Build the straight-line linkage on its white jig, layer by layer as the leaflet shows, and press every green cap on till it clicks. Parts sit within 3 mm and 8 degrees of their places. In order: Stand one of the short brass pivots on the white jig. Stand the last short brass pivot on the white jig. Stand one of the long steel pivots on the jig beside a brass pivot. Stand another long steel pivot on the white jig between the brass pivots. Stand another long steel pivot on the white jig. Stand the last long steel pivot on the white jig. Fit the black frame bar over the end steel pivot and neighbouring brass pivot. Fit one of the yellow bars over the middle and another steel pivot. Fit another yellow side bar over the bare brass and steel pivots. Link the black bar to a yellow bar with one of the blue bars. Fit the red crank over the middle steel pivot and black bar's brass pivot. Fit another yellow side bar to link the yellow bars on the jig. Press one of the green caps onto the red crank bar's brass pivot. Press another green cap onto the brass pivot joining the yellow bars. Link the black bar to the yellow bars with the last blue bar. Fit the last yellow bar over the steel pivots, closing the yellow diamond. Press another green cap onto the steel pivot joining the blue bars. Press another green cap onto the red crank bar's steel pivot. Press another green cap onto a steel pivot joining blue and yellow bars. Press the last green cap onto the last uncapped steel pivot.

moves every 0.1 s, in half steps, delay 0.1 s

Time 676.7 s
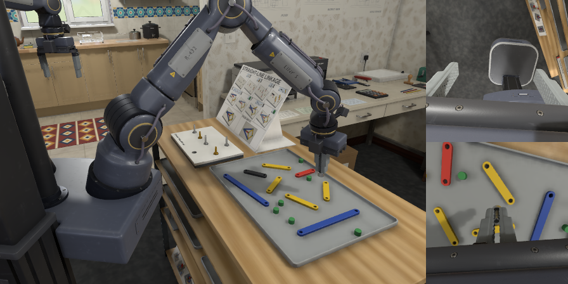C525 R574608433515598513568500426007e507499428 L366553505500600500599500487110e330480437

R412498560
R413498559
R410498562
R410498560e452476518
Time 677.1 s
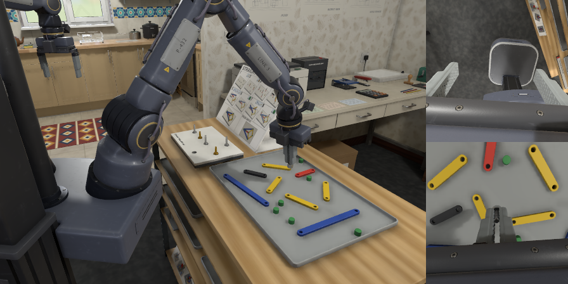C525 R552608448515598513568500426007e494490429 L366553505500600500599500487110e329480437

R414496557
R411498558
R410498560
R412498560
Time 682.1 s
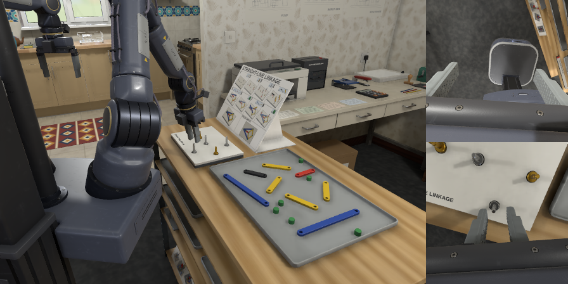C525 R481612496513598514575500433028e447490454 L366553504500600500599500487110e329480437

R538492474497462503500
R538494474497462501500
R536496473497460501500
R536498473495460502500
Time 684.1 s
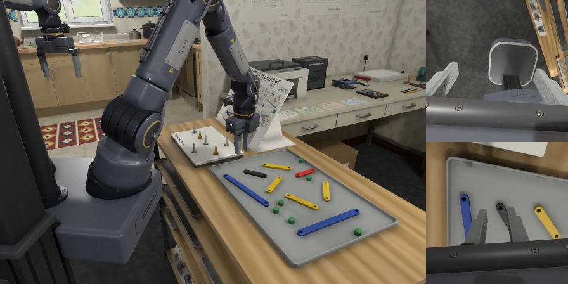C525 R524613469498600502572500570028e493491433 L366553505500600500599500487110e329480437

R528530479499462497500
R519532484497464497500
R512532492497468497500
R507526494499476497500e512516520
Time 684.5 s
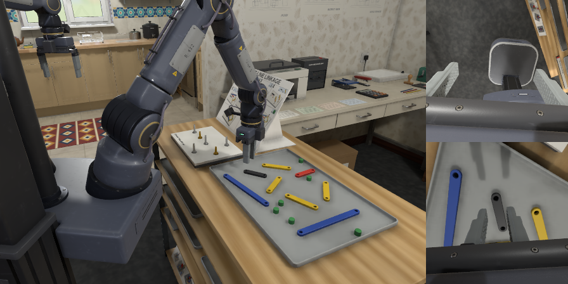C525 R528619466499600500553500585028e498494435 L366553505500600500599500487110e329480437

R501516496501486498500e506510513
R498508499
hold
hold
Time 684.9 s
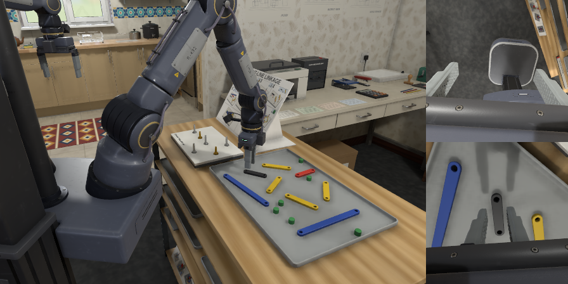C525 R529623465500600500545500590028e500497437 L366553505500600500599500487110e329480437

hold
hold
hold
R496498499
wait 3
R499508497
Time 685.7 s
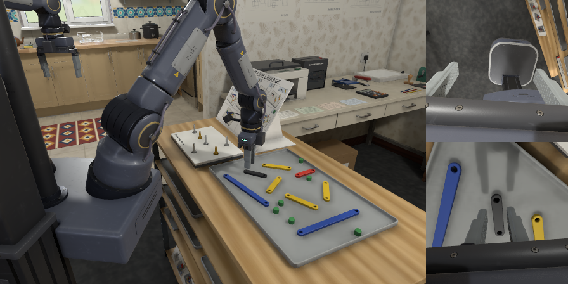C525 R529623465500600500545500589028e499497437 L366553505500600500599500487110e329480437

R499518497
R498526499
R500528500
R501524498
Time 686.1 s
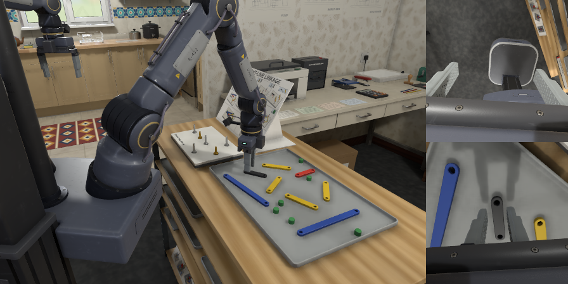C525 R529627465500600500545500589028e502500440 L366553505500600500599500487110e329480437

R499516497
hold
hold
R498498499500500500473
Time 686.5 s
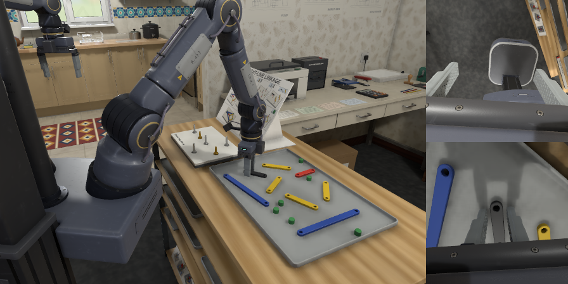C525 R529630465500600500545500589028e503502441 L366553505500600500599500487110e329480437

hold
hold
hold
hold
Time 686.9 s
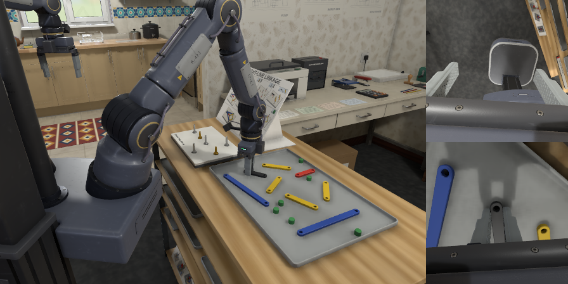C525 R529630465500600500545500589016e503502441 L366553505500600500599500487110e329480437

hold
R501484498
R498468499
R493444508500508500500
R485426522500514500500
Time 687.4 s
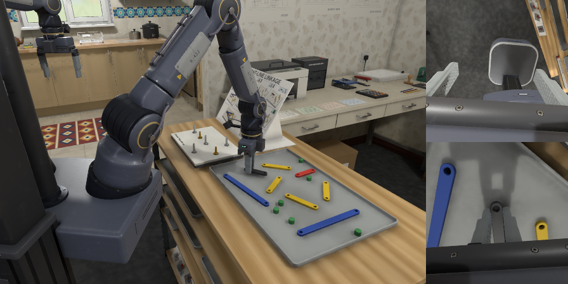C525 R528626466500600500546500589015e500497438 L366553505500600500599500487110e329480437

R470430544500516500500
R456442564500520500500
R448464579500520500500
R444482583500520500500
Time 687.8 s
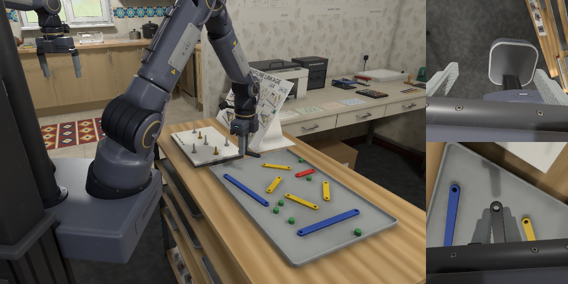C525 R521612477500600500558500582015e491492439 L366553505500600500599500487110e329480437

R443494585500520500500
R443498585500520500500
R441498586500520500500e461516558
R442498585500520500500e459518557
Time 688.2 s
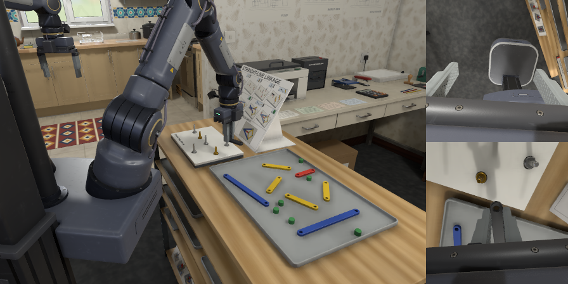C525 R510611494500600500568500573015e486494448 L366553505500600500599500487110e329480437

R443498585502520501500e459522555
R446500584502518501500e463526552
R443500587502518501500
R443498585500520500500
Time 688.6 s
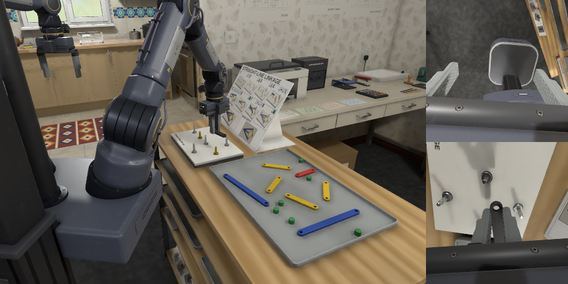C525 R498611512500600500578500562015e476498459 L366553505500600500599500487110e329480437

R443498587500520500500
R444500583502520501500
R450502575503518499500
R459504561501514498500
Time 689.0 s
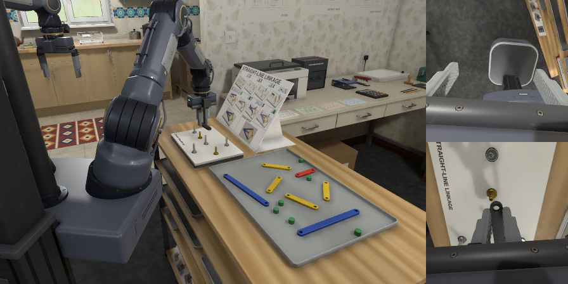C525 R485611532500600500587501550015e468506470 L366553505500600500599500487110e329480437

R470508544500510500500
R481510527502506501500
R491508512
R497506503500502500500
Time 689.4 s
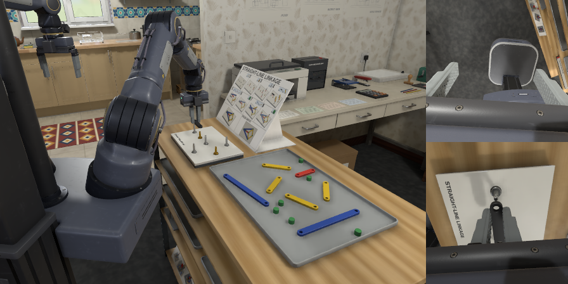C525 R478613542500600500591500542015e463514477 L366553505500600500599500487110e329480436

hold
hold
hold
hold
hold
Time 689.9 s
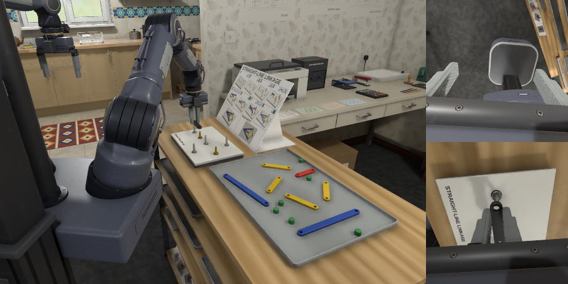C525 R477614543500600500591500542015e463514477 L366553505500600500599500487110e329480436

R501500496
hold
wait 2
R500504500
R500510500498500499500
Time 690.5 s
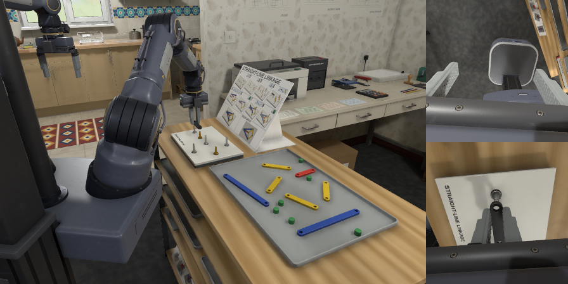C525 R478614542500600500591500542015e463514477 L366553505500600500599500487110e329480436

R501518498496500499500
R500524496494500498500
R500530496494500498500
R501532498496500499500
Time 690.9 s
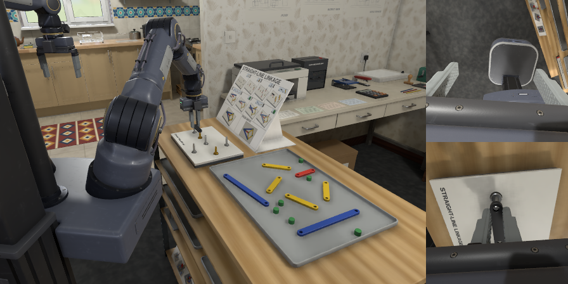C525 R478620543501600496591500542015e462519480 L366553505500600500599500487110e329480436

R499532497
R499522497
R501508498500500500500
hold
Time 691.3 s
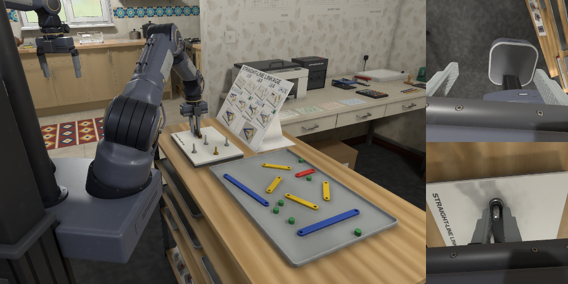C525 R477624543502600495591500542015e462522481 L366553505500600500599500487110e329480436

hold
R501502496500500500510
R501502496500500500508
hold
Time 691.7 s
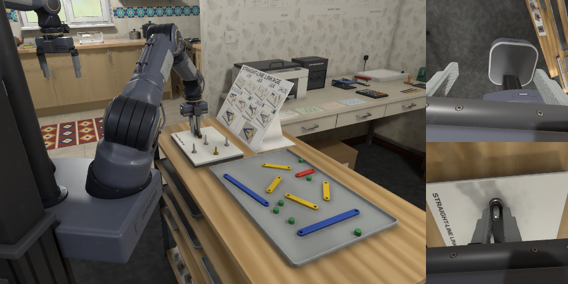C525 R477624543501600495591501542015e462522482 L366553505500600500599500487110e329480437

hold
hold
hold
R501494498
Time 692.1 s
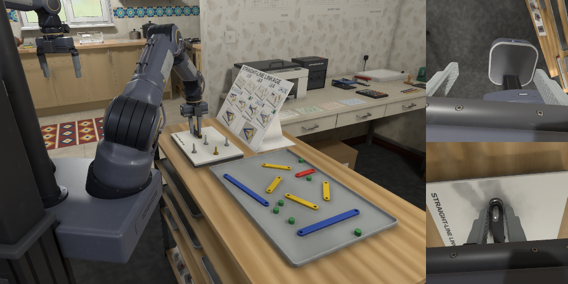C525 R478625542502600495591501542023e462522482 L366553505500600500599500487110e329480437

R501484498
R499468497500500500504
R499448497
R505438493500504500500
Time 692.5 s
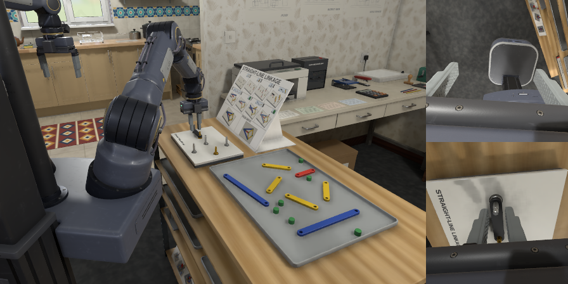C525 R478620542501600495591501542023e462520481 L366553505500600500599500487110e329480436

R519448473500510500500
R535470447500514500500
R551484430500518500500
R560492418500522500500e521456461
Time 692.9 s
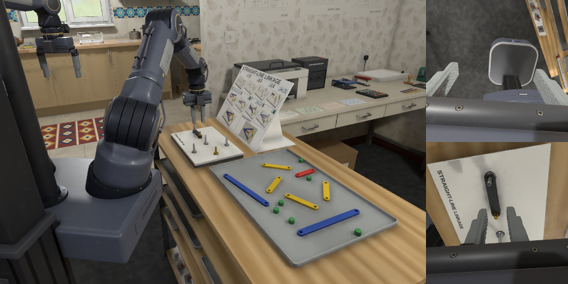C525 R485611533501600495595500533027e466509473 L366553505500600500599500487110e329480436

R562496412502524501500e521460461
R560498412502524501500e527464459
R562498412500524500500
R561498414500524500500
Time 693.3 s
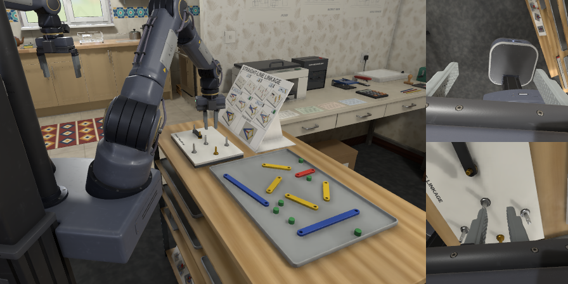C525 R497610517500600496599501517027e470502466 L366553505500600500599500487110e329480437

R561500414500524500500
R558500415500524500500
R562498412501524498500
R562498412503524499500
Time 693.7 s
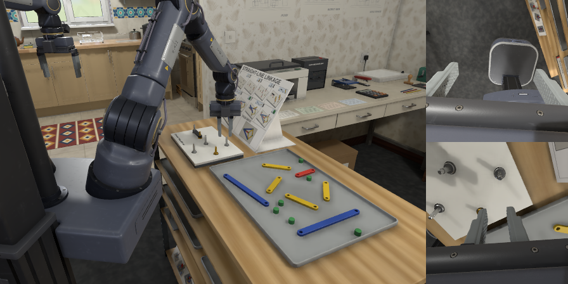C525 R511611498499600497600500498027e477497457 L366553505500600500599500487110e329480437

R561498414502522501500
R561498414500522500500
R561498414501524498500
R559498414501524498500
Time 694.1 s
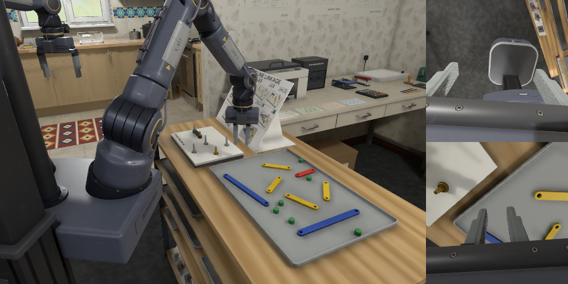C525 R525610480499600498598500481027e484493448 L366553505500600500599500487110e329480437

R558498415500524500500
R562500412500524500500
R561506414501524498500
R560514418501524498500
